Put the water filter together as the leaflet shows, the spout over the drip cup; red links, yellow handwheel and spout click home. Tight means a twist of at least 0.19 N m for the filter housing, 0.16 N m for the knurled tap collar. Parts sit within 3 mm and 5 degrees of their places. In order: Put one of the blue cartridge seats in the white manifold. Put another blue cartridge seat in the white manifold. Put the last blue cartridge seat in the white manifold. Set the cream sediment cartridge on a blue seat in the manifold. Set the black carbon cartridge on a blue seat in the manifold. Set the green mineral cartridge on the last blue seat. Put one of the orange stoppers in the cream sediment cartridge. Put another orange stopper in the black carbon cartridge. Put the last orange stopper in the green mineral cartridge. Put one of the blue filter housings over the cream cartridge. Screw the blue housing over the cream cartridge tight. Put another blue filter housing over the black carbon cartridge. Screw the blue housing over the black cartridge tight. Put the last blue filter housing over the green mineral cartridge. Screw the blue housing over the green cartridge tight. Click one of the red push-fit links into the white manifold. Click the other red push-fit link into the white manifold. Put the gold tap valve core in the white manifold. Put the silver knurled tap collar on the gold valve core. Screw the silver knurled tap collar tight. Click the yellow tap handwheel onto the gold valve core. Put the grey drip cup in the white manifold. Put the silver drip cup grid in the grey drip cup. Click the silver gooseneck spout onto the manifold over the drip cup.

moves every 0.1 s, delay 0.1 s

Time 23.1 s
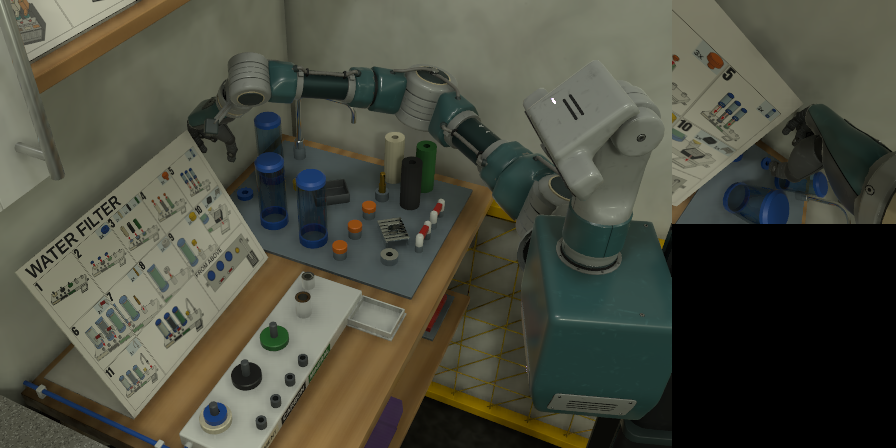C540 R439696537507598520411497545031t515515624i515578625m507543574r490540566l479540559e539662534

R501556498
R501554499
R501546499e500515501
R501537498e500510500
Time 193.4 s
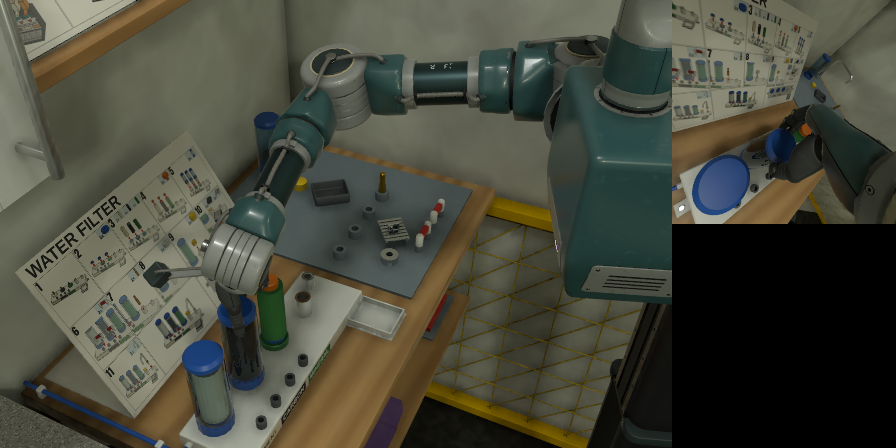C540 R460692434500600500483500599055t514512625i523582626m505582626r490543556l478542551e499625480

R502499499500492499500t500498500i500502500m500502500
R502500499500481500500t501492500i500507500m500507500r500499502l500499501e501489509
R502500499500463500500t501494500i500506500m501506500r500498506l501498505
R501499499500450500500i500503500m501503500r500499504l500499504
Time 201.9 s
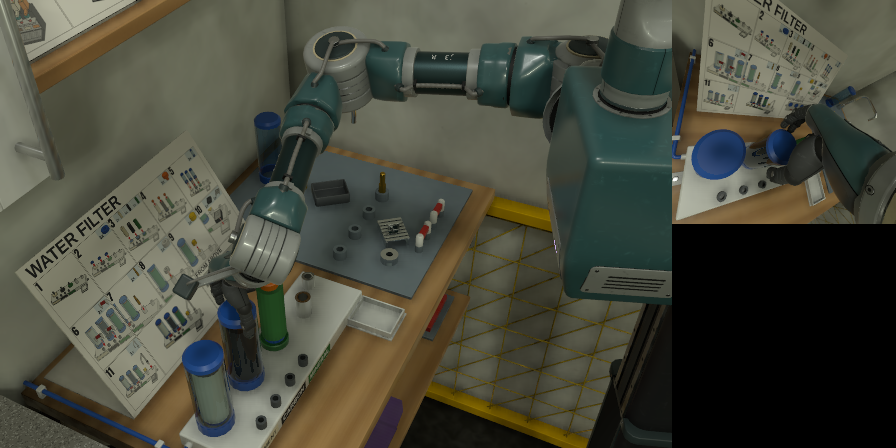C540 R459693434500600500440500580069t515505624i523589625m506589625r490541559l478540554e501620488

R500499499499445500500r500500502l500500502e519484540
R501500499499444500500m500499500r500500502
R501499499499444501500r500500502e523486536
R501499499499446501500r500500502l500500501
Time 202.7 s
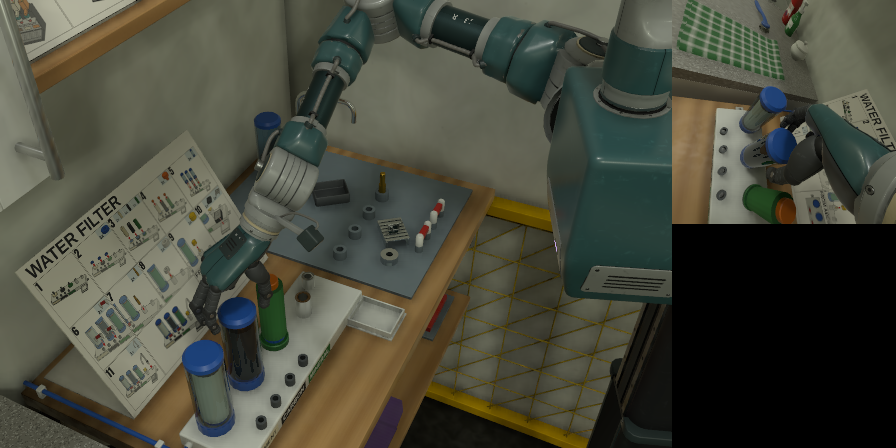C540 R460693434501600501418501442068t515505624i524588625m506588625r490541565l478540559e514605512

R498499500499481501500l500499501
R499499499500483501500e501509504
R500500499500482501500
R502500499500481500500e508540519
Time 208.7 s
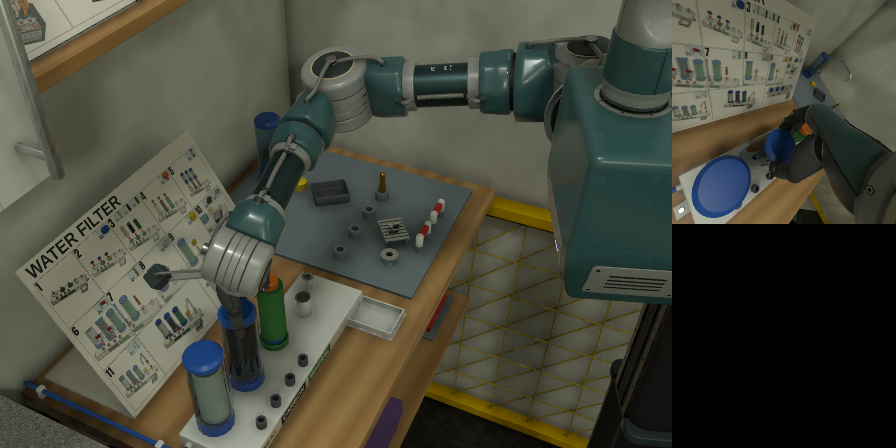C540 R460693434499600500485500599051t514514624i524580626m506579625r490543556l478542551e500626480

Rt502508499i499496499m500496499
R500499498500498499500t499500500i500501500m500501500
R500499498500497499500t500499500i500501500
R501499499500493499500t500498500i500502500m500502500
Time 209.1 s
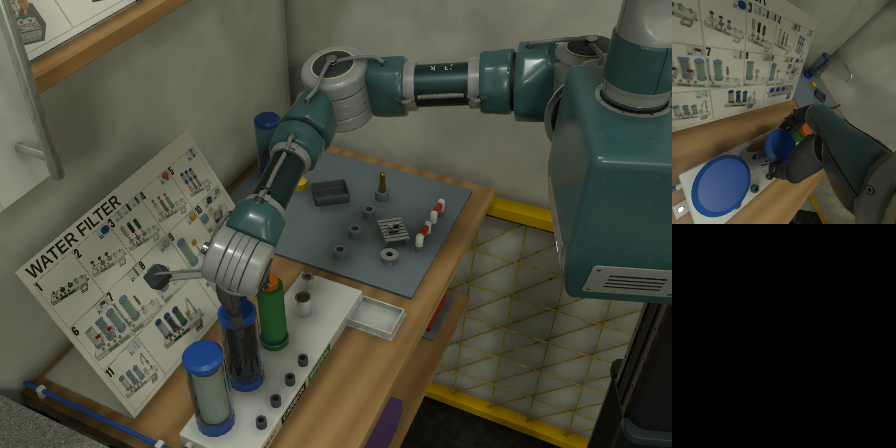C540 R460693434500600500484500599053t514513624i524581625m506580625r490543556l478542551e500626480

R502499499500487499500t501498500i500502500m500502500
R502500499500471500500t501495500i500504500m501504500r500500501e503486517
R502500499500455500500t501493500i500505500m501506500r500499502l500499504
R502499500500446500500t501495500m501504500r500498506l500499503
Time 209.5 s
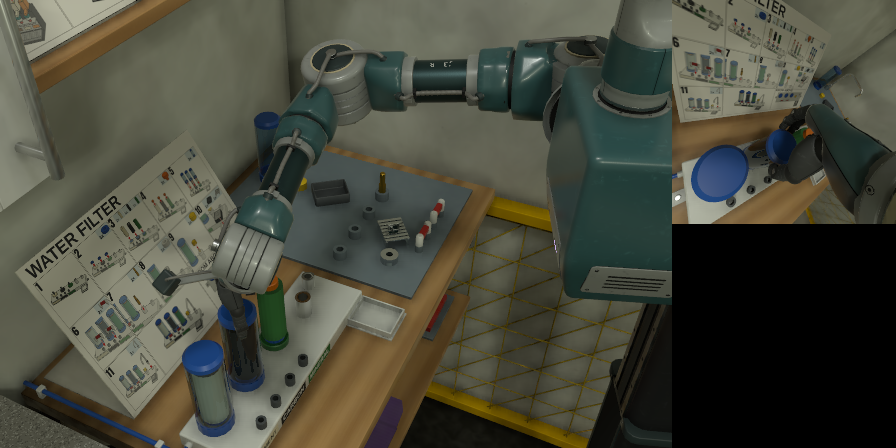C540 R459693433500600500454500589061t514509624i524585626m506585626r490543556l478541551e501621487

R502499500500444500500m500502500r500499504l501498506e515481540
R501499500500445500500r500497504l501499504
R501499499500445500500r500498504l501499504e521485540
R501499499499444500500l500500502
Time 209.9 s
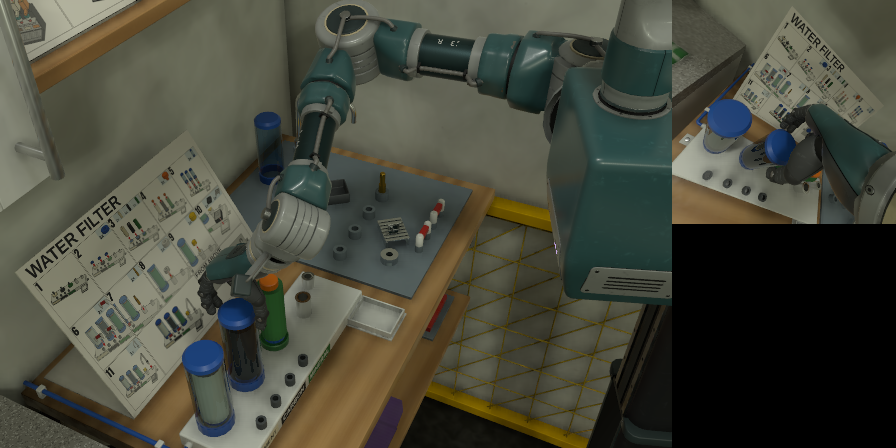C540 R459693434500600500404500528067t515505624i524588626m506588626r490540562l479539558e508614503

R501499499499445500500e522485532
R501500500499449500500r500501501
R500500499499453500500r500501501e507473506
R500499498499461500500r500501501e499464492
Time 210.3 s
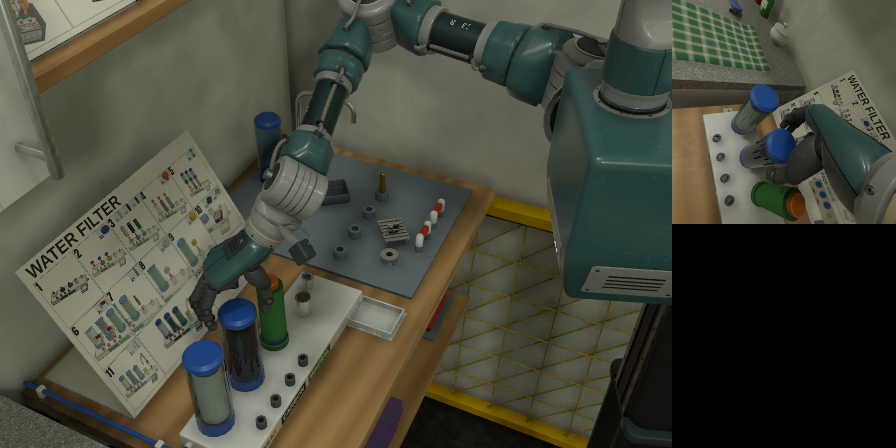C540 R460694434501600501408501461067t515505624i524588626m506588626r490540565l478539559e514609512

R499498498499473500500r500500501
R498499499499481500500
R498499500499484501500
R499499500500484501500
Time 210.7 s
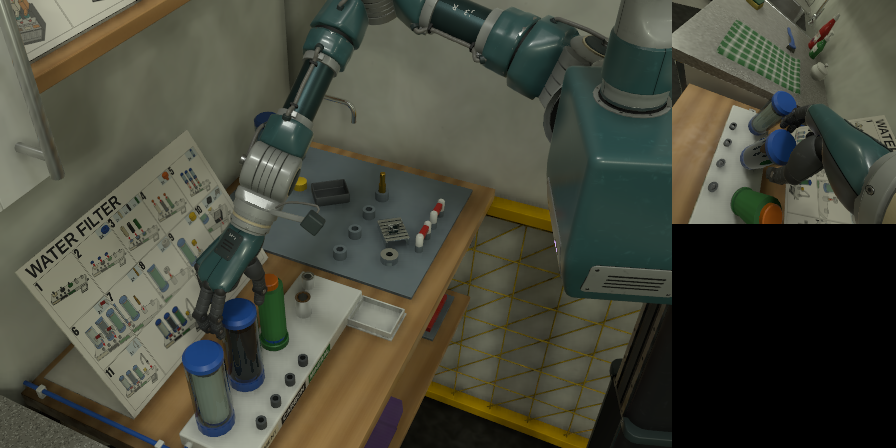C540 R459693434501600500436501423067t515505624i524588626m506588626r490540566l479539559e512596507

R502500499500483500500e507537520
R502500499500481500500
R502500499500474500500
R501499497500466500500
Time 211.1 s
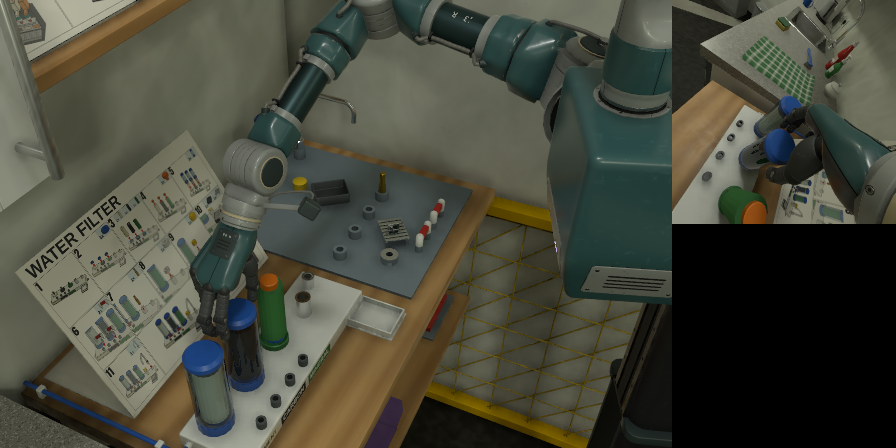C540 R459693434500600500459500409067t515505624i524588626m506588626r490540566l479539559e515611513

R501500498500460500500e499555495
R501500498500454501500
R501501500500448501500
R500499498500444501500e474509455
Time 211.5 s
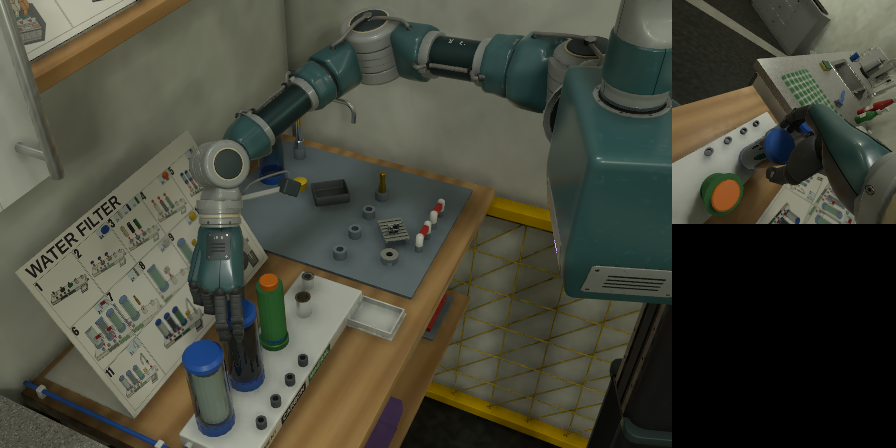C540 R459694434500600500518500402067t515505624i524588626m506588626r490540566l479539559e511627506

R501500497500444500500
R501499498501444500500e475497445
R502499499501444501500e477491445
R501498499501444501500
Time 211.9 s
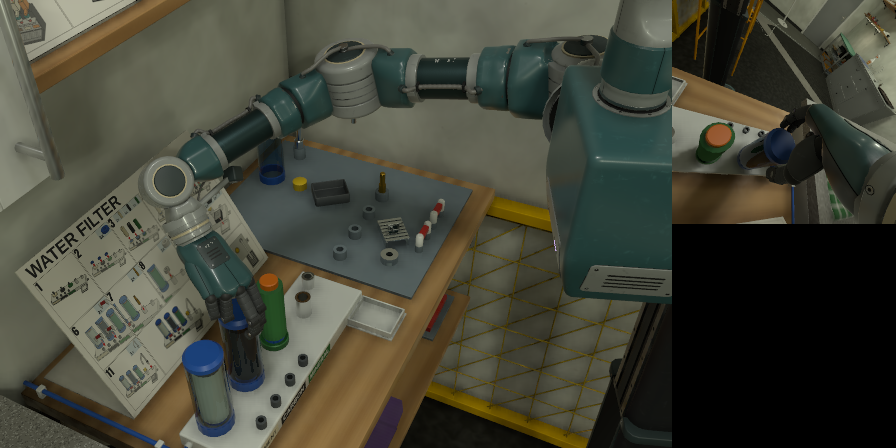C540 R460694434501600499584499445067t515505624i524588626m506588626r490540566l479539559e501627486

R501498499502449501500
R500499499502468501500e493494471
hold
R500499501
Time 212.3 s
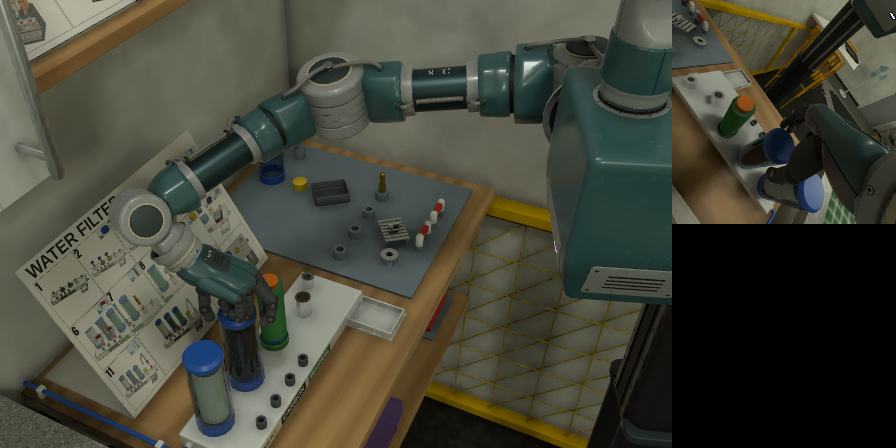C540 R460694433501600499600499500067t515505624i524588626m506588626r490540566l479539559e498625474

hold
Rt500504500i500497500m500497500
R501499499501501500500t500505500i500496500m500495500
R501499499501502500500t500505500i500496500m500495500
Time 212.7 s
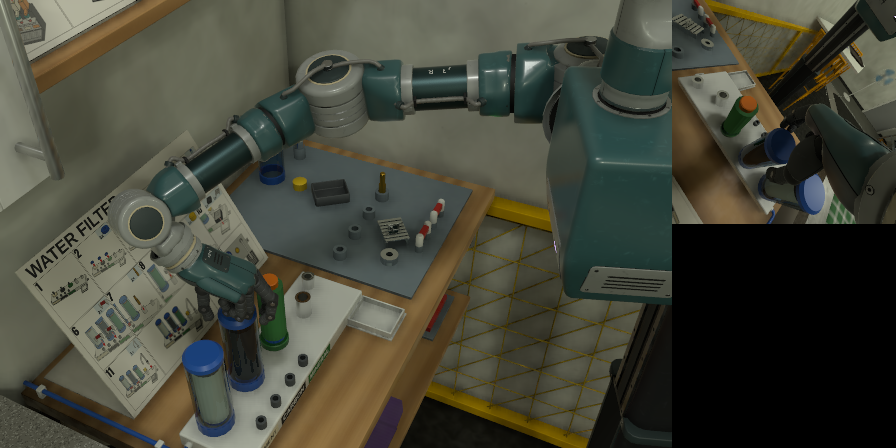C540 R460694434500600499600500500066t515506624i524587626m506587626r490540566l479539559e498625474

R501500500500503500500t500505500i500495500m500495500
R501500500500503500500t500504500i500495500m500495500
R501500499500503501500t500504500i500495500m500495500
R501499499500504501500t499500500i500499500m500499500
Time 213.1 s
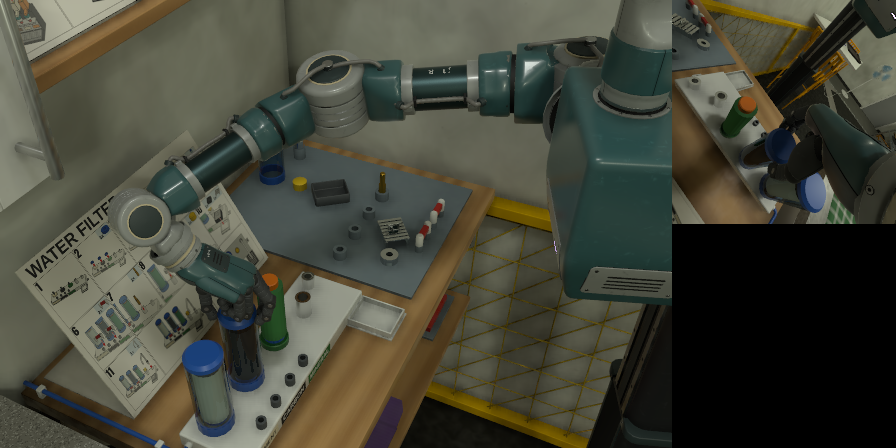C540 R460694434501600500600499496055t515512624i524582626m506582626r490540566l479539559e498625475

R501499499500507500500t500509499i499496499m500495498r500500499l500500499
R500500499500514500500t501518498i499492499m500491498r500500497l500500497
R500500499500531500500t502523496i499489499m500488497l501500497
R501500499500547500500i499488499r500500497e511503538
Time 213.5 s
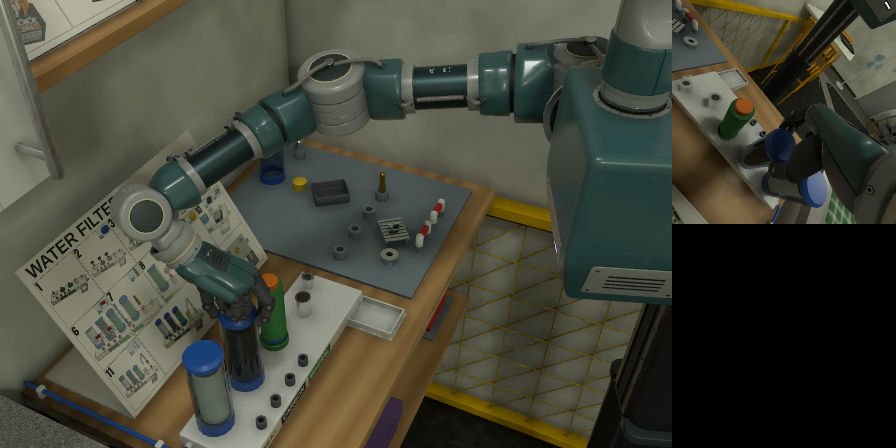C540 R460694434500600500598500480052t515515624i524581625m507581625r490540564l478539557e500626480

R501500500500555500500t502522496i499486498m499486497r500500497l501501498
R501499499500557500500l501501498
R501499499500557500500r500500497l500500498e525498551
R500499499499556500500i498487499r500500497l500500498
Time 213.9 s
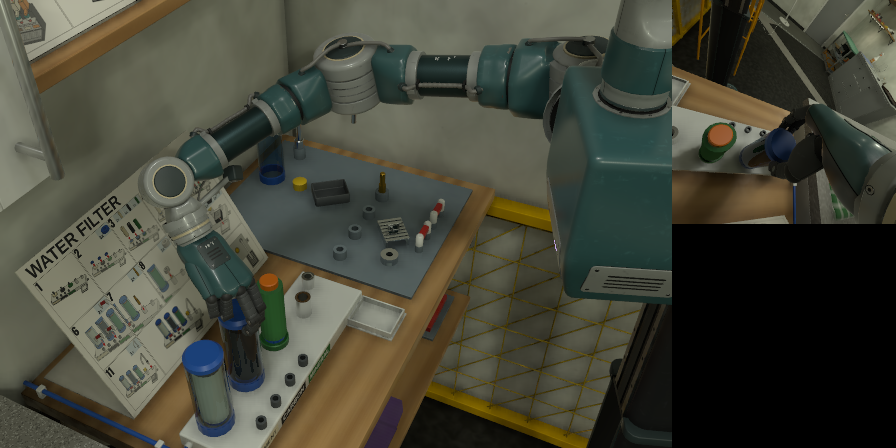C540 R460694434500600501555501416051t516514624i524580625m506580625r490540561l479540555e508626501

R500499499499555500500e524486540
R500499499500552501500r500501498l500501498e520477531
R500499499500542501500e512471519
R500499499499532500500
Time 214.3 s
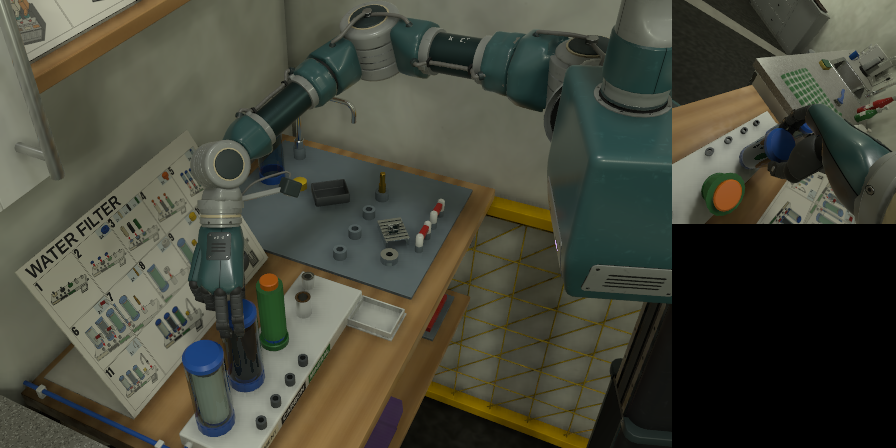C540 R460694434500600501482501402051t517514624i524580626m506580625r491540558l479541552e515617514

R500499499500527500500t500524495i499488498m500488497r499501499l500501499
R500499499500526500500
R501499499500525500500e495465490
R501499499500523500500r500502499
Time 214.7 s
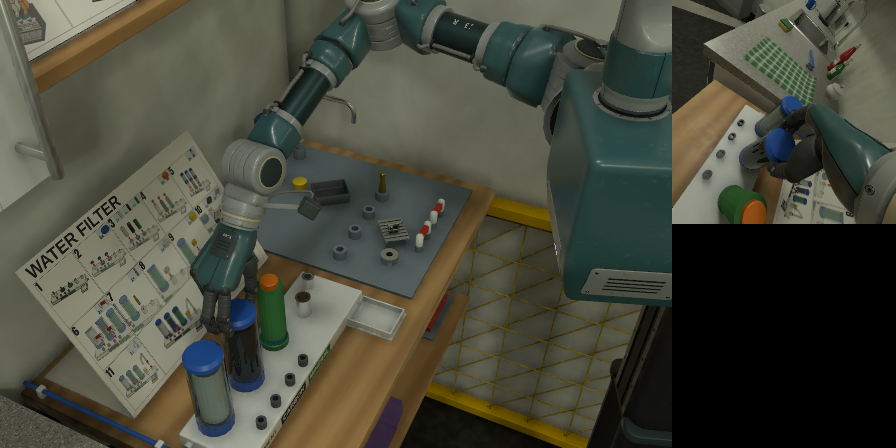C540 R459694434500600500445500416051t517514624i524579625m506579625r490541557l478542551e515605512

R501499499501522500500
R501499499500522500500
R501499499500522500500e502514505
R501499499501529500500
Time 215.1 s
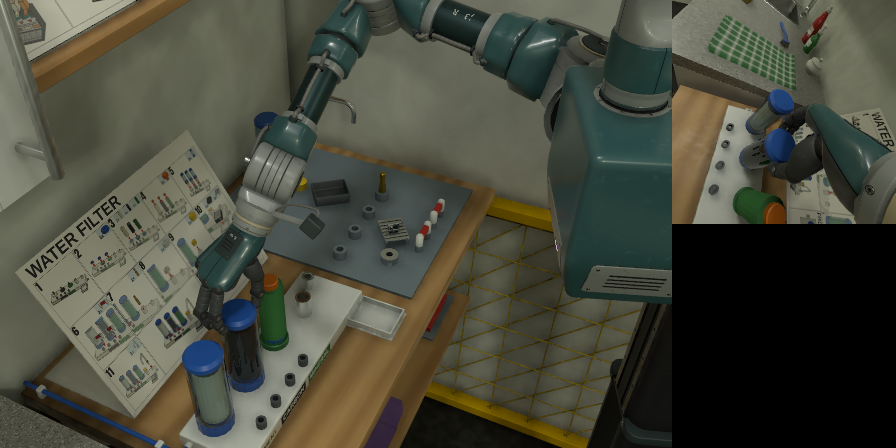C540 R459694434500600500424500435051t516513624i524579625m506579625r490543556l478542551e514604512

R501499499501541500500
R501499499500551500500e487521484
R501499499500555500500
R500499499501556500500e477512464
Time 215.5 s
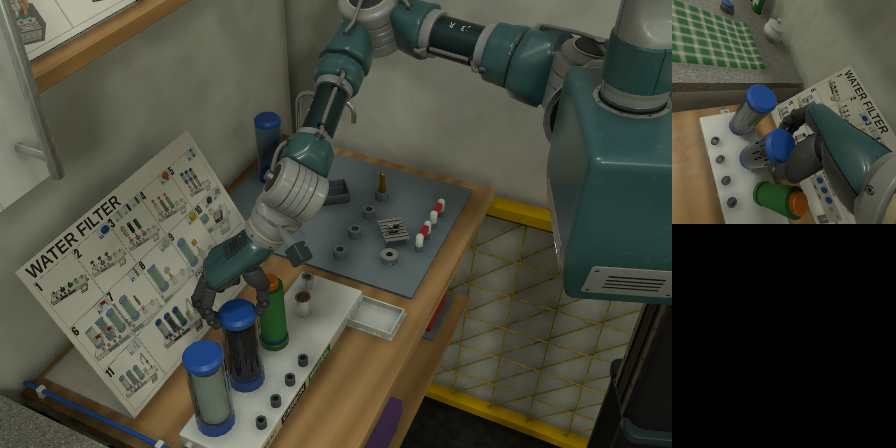C540 R459694434501600499401501484051t516514624i524579625m507579625r490543556l478542551e512613510

R501499499501557500500
R501499499502557500500
R501499499501557499500e483516458
R501499499501546499500
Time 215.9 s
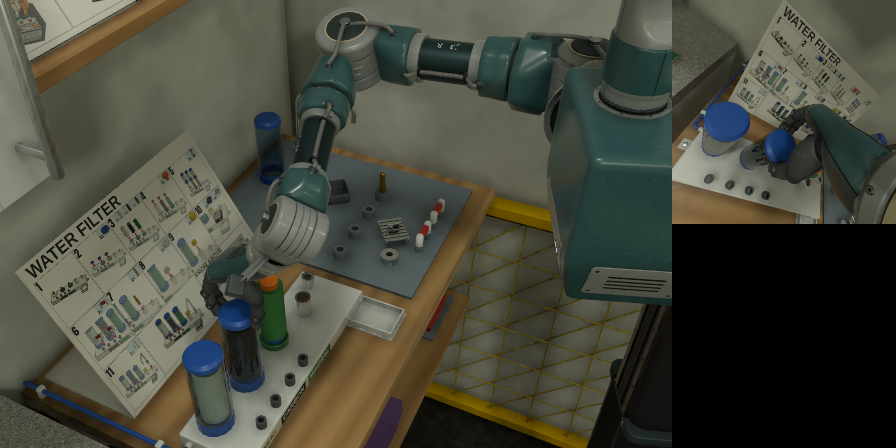C540 R460694434499600499421500561051t515513624i524579625m506579625r490543556l478542551e504620494

R501499499501525499500
hold
Rt506524496
hold
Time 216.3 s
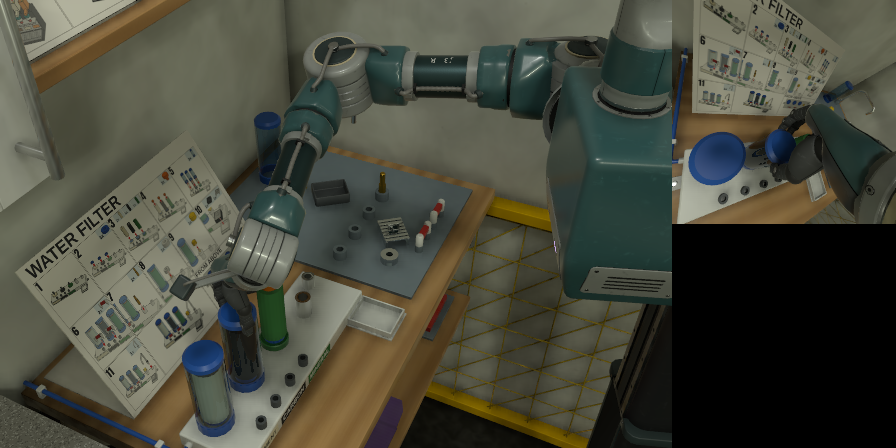C540 R460694434500600500453500588051t513514624i524579625m507580625r490543556l478542551e501623486

R502499499500502500500
R501499499500507500500
R501499499500513500500
R501499499500519500500
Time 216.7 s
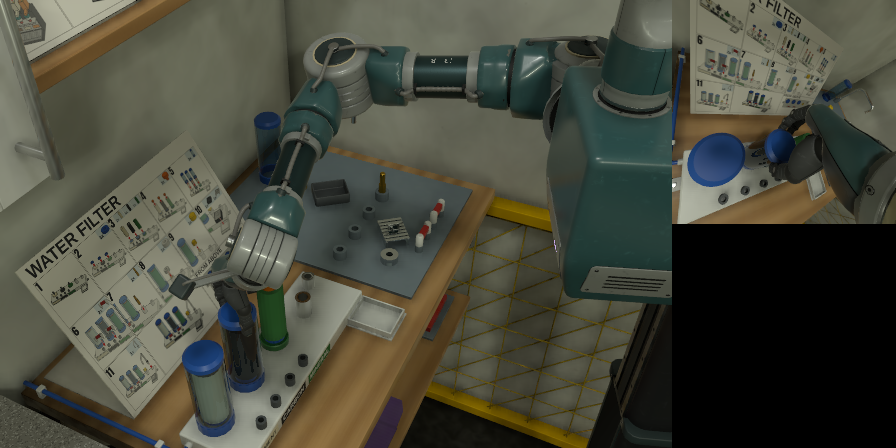C540 R460694434500600500456500590051t514513624i524579625m507580625r490543556l478542551e501624485

R501499499500519500500t506525496
hold
R502498499500504500500t509525496
hold
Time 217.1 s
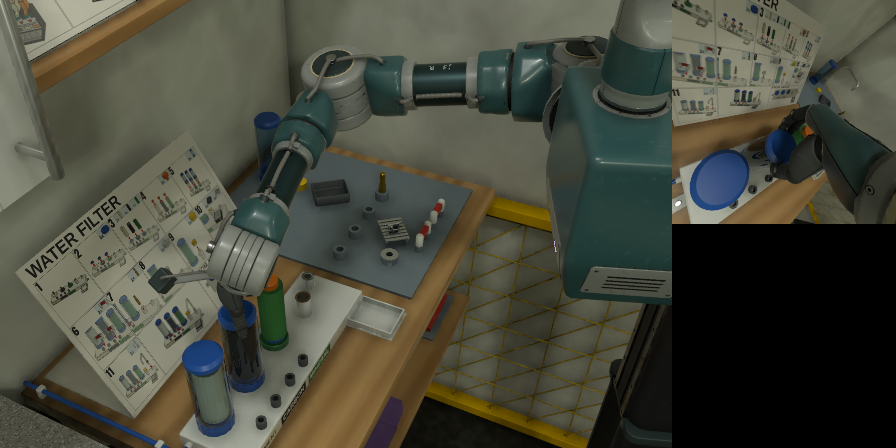C540 R460694434500600500476500597051t512514624i525578625m507580625r490543556l478542551e500626482

hold
R501499499500500500500t505514499i498494500m499493499
R501499499500499500500t500501500i500499500m500499500
R501499499500498500500t499499500i500501500m500501500
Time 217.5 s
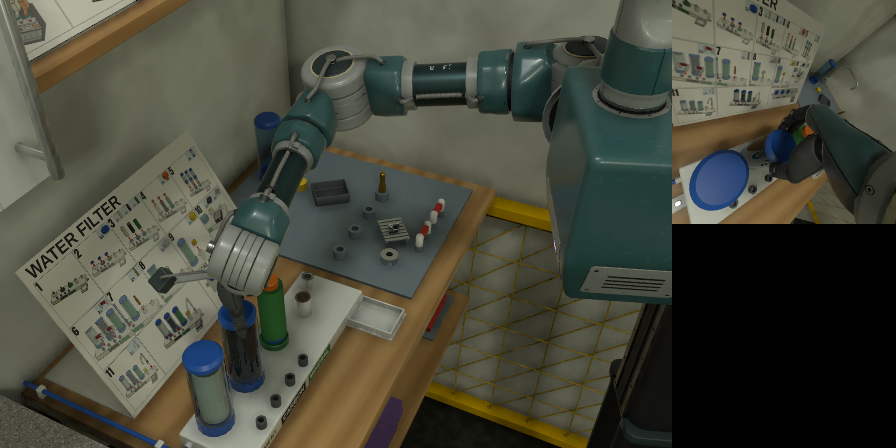C540 R460694434500600500476500597052t513513624i524579626m507580625r490543556l478542551e500626482

R501499499500497500500t500499500i500501500m500502500
R501499498500494500500t500499500i500502500m500502500
R501499499500488500500t500498500i500503500m500503500
R501499499500473500500t500493500i500508500m500507500r500499502l500499501e503488515
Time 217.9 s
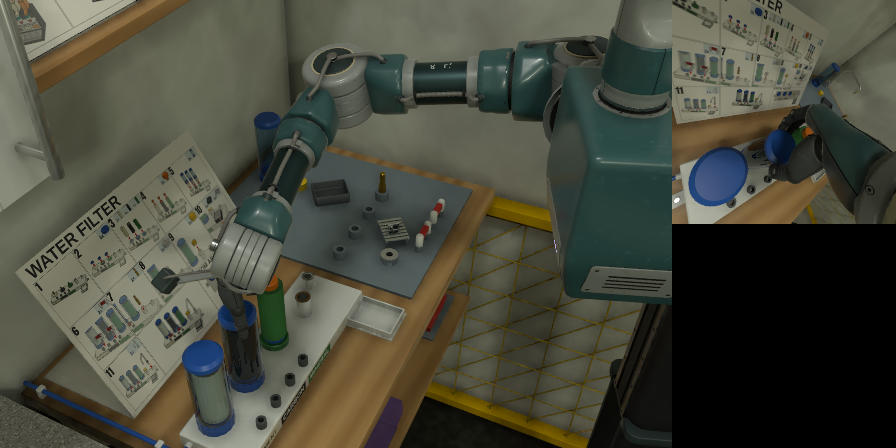C540 R460694434500600500468500595056t513511625i525581626m507582625r490543556l478542551e500625483

R501500499500458500500t501494500m500505500r500498506l500498505
R501499500500450500500t502497500i499504500r500499505l500499504e511481534
R502499500500452500500m499500500r500499503l501498504
R502499499500470501500r500500502l501498503
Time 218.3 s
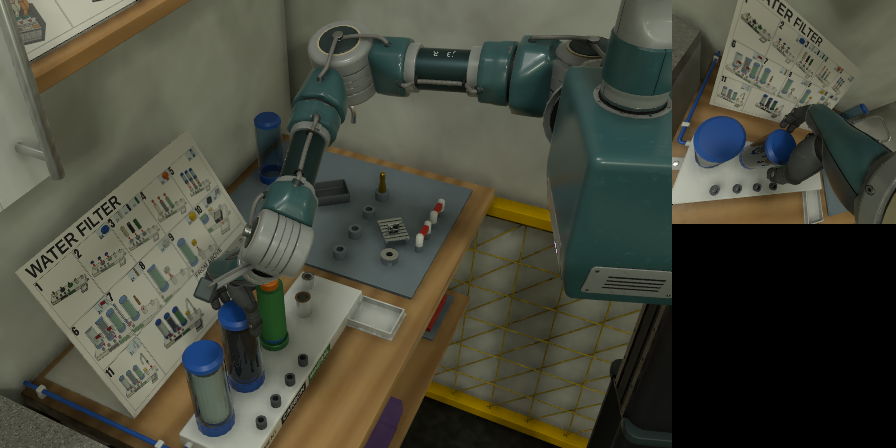C540 R459694434501600500426501568068t514505625i525588626m507588625r490541561l478540555e503620492

R501500498500488501500r500500502l501499503
Rr500500502
Rr500500502
Rr500500502l500500501
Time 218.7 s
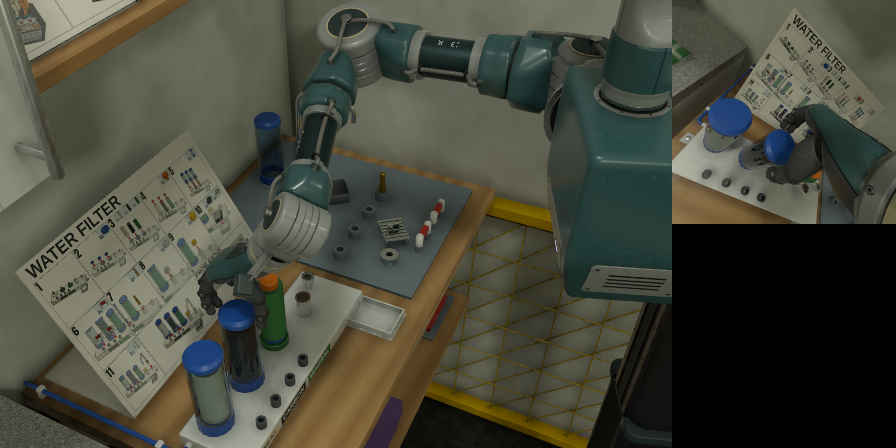C540 R459694434500600500410500545068t515505625i524588626m506588626r490541564l479539558e505618498

Rl500500501
R502500500r500499501
R502500501r500499501
hold
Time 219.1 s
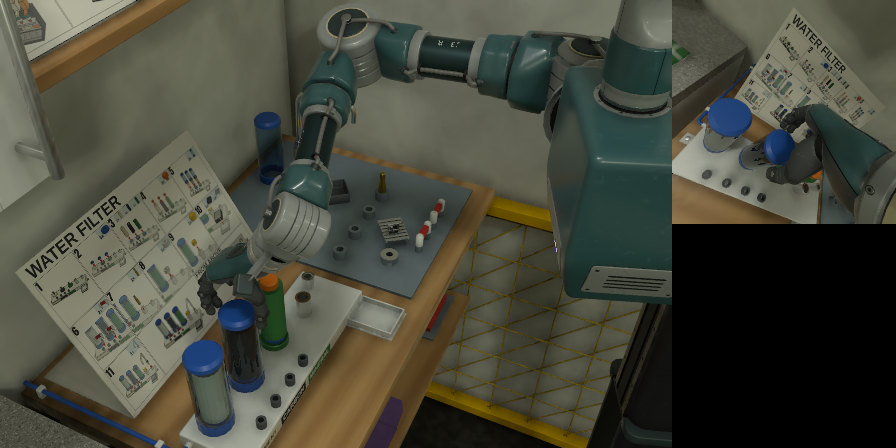C540 R460694434500600500411500545068t515505625i524588626m506588626r490541565l479539559e505618498

hold
hold
R500500497500501500500t500504500i500496500m500495500
R500500497500502500500
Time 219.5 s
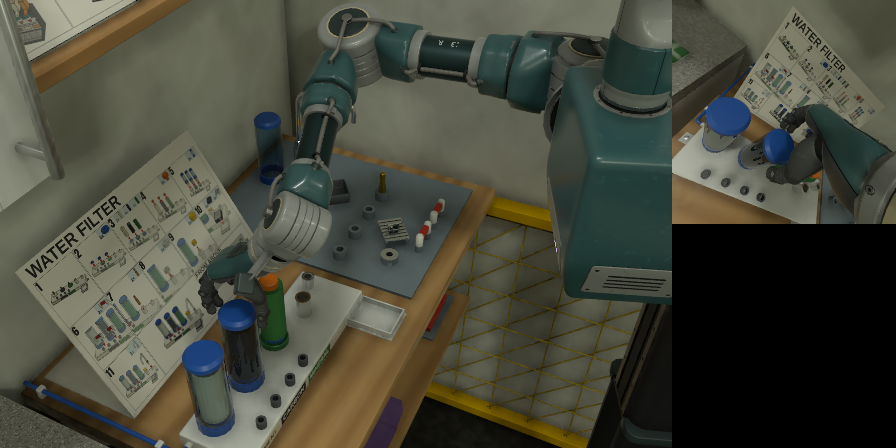C540 R460694434500600500411500545066t515506625i524587626m506586626r490540566l479539559e505618498

R501500497500503500500t500504500i500496500m500495500
R501499498500503500500t500504500i500495500m500495500
R501499499500503500500t500504500m500495500
R501499499500504500500t500504500i500495500m500495500e498497496
